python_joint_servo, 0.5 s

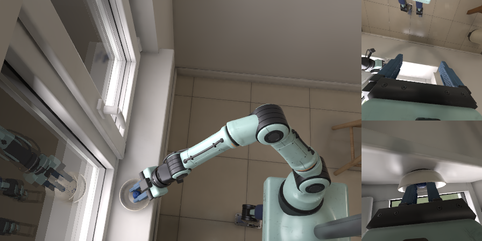R joints -8 27 5 100 -21 11 -8, 551 -51 1009, 62 35 -70, -50 87 0, 27. L joints -22 5 7 70 -22 109 21, 312 174 1269, 0 0 -100, 0 100 0, 94. Torso joints 336. Camera 380 107 2220, 4 -34 -94, -99 -11 0
right.servo_j([-0.139, 0.476, 0.086, 1.748, -0.371, 0.189, -0.140])
right.gripper.move(0.027)
left.servo_j([-0.376, 0.080, 0.118, 1.228, -0.377, 1.910, 0.366])
left.gripper.move(0.094)
torso.move(0.336)

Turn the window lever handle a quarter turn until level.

right.servo_j([-0.135, 0.432, 0.108, 1.744, -0.360, 0.241, -0.145])
right.gripper.move(0.043)
left.servo_j([-0.376, 0.079, 0.118, 1.229, -0.377, 1.910, 0.367])
